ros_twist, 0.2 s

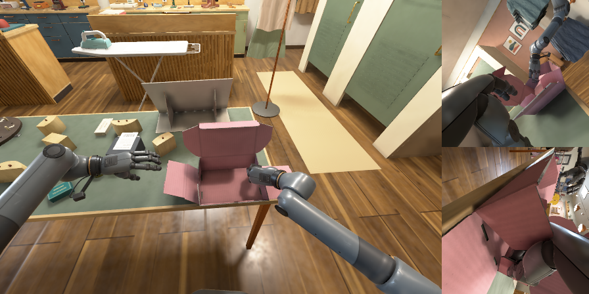R 568 -119 42, 83 -3 -56, -1 100 -6, 0, tips 14 33 124, 23 46 123, 6 46 121, -14 43 56. L 487 289 119, 34 -49 -80, -14 81 -56, 94, tips 17 9 123, 29 -101 125, 6 -103 125, -18 -103 121. Base. Head 3 46. Camera 129 6 626, 70 3 -72, 5 -100 0

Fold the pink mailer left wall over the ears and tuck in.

right_twist: {linear: {x: 0.000, y: 0.000, z: 0.000}, angular: {x: 0.00, y: 0.00, z: 0.00}}
right_gripper: {position: 0.000}
right_thumb: {thumb_x: 0.000, thumb_y: 0.000, thumb_z: 0.000}
right_index: {index_x: 0.000, index_y: 0.000, index_z: 0.000}
right_middle: {middle_x: 0.000, middle_y: 0.000, middle_z: 0.000}
right_ring: {ring_x: 0.000, ring_y: 0.000, ring_z: 0.000}
left_twist: {linear: {x: -0.034, y: -0.086, z: 0.172}, angular: {x: 0.02, y: 0.06, z: 0.28}}
left_gripper: {position: 0.096}
left_thumb: {thumb_x: 0.000, thumb_y: 0.005, thumb_z: -0.002}
left_index: {index_x: 0.001, index_y: -0.014, index_z: -0.004}
left_middle: {middle_x: 0.000, middle_y: 0.000, middle_z: 0.000}
left_ring: {ring_x: -0.003, ring_y: -0.008, ring_z: 0.001}
cmd_vel: {linear: {x: 0.000, y: 0.000}, angular: {z: 0.00}}
head: {pan: 0.00, tilt: 0.00}
